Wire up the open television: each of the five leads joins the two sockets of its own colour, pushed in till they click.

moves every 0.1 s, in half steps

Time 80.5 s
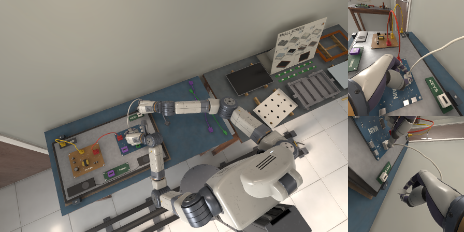C569 R467759370469568566407494464006t515532624i515562625m507545562r490543556l478542551e585729353 L449776333473574561592501540004t518466624i516438625m506455563r490457556l478458551e497779241

L500500500500500500500t499500500i500501500
L500498500t500502500i500498500
Lt501504500i501496500
L500498500t500510500i500491500m500500502r500501502l500501501
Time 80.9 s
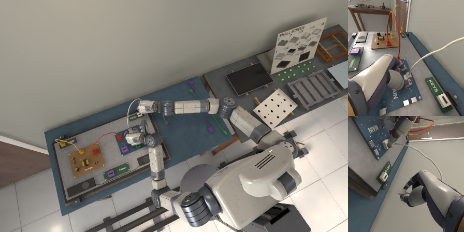C569 R467759370469568566407494464006t515532624i515562625m507545562r490543556l478542551e585729353 L449775333473574561592501540009t518469624i516435625m506455563r490457556l478458551e498779241

R498500499 L501494498t499511500i500490500m500501507r500500504l501503503
R494506491e495498497 L504486493t498507500i499495500m500502507r500501503l500501504
R489514481502502501500e490496493 L506478484m500501507r500502506l500501503
R484526470e484490492 L506460473m500500505r500502505l501501506
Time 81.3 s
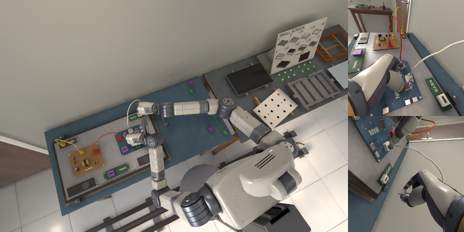C569 R465761368470568567407494464006t515532624i515562625m507545562r490543556l478542551e584728353 L450772331473574561592501540020t516478624i515428625m506457571r490459562l478460555e497779241

R480536462e477488487 L501444462t499500500i500501500r500501505
R480542462503500499500e476500482 L490432454m500500502r500500502
R482542469e478514478 L476432453r500500502
R489532481 L472446462m500500501
